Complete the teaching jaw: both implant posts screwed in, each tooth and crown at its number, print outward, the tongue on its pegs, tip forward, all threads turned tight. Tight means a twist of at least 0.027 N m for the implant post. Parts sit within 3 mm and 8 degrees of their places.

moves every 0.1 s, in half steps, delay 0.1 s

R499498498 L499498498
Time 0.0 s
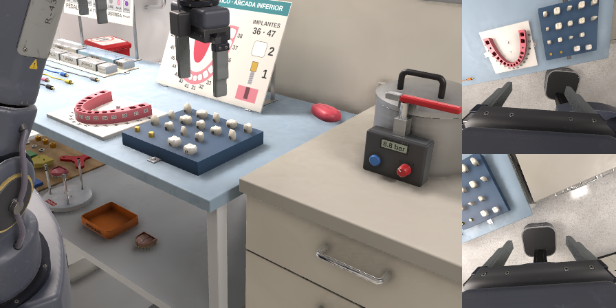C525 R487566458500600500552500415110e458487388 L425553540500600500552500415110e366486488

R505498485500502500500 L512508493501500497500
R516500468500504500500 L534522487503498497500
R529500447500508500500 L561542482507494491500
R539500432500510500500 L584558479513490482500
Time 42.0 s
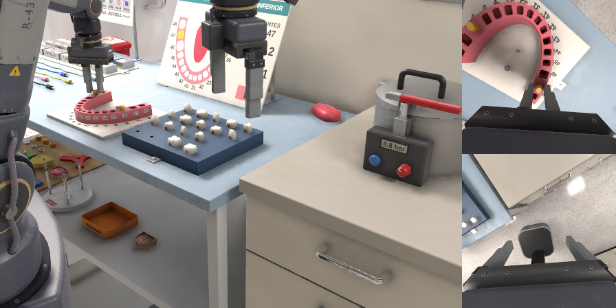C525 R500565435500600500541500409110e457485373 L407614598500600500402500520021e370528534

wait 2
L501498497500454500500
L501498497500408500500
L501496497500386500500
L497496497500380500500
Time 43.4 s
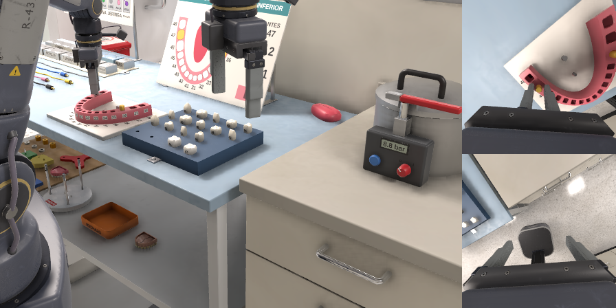C525 R500565435500600500541500409110e457485373 L407614598500600500521500402020e379523532

L499496496500384500500
L499496496500382500500
L501498497500382500500
L499498498500384500500
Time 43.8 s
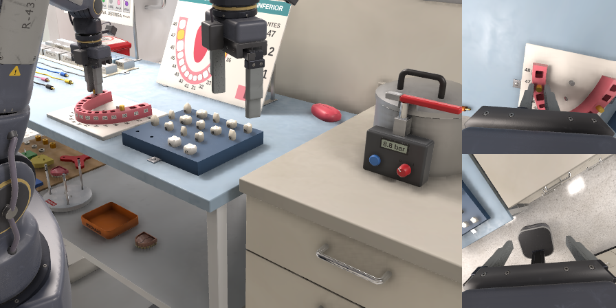C525 R500565435500600500541500409110e457485373 L407614598500600500587500450020e384522531

L499498498500384500500
L499498496502382499500
L500498496502384499500
L501496497500384500500e514502497
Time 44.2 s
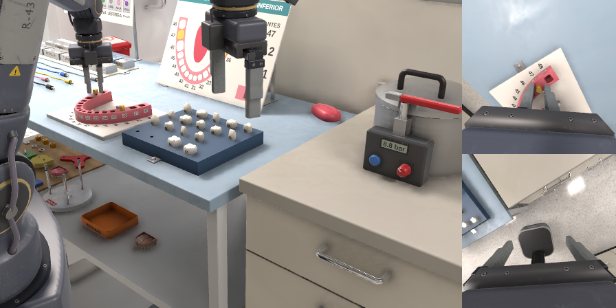C525 R500565436500600500541500409110e457485373 L407614598500600500595500531020e389522530

L499498498499384498500
L497498499500382500500
L499498496500382500500
L501496497500380500500
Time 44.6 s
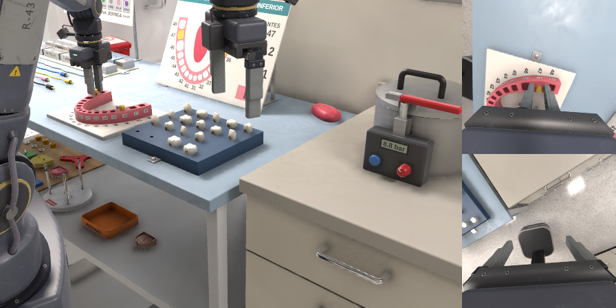C525 R500565436500600500541500409110e457485373 L407614598500600500543500591020e392522529

L499498498502384499500
L499498498502384499500
L499498496500382500500
L499496498500382500500
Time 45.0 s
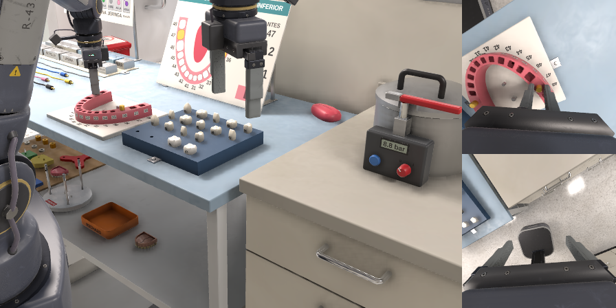C525 R500565435500600500541500409110e457485373 L407614598500600500461500592020e397522528

L499498498500384500500
L499498498500392500500
L499498498500430500500
hold
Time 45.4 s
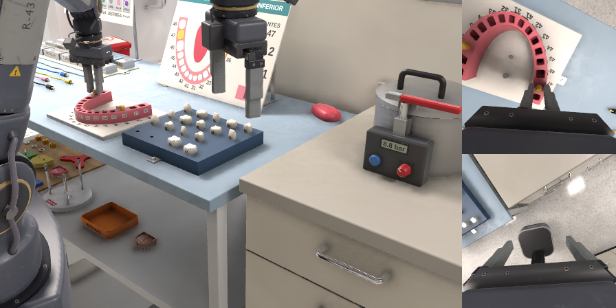C525 R500565435500600500541500409110e457485373 L407614598500600500406500534020e402524527

L499498496500496500500
L499498496500500500480
hold
hold
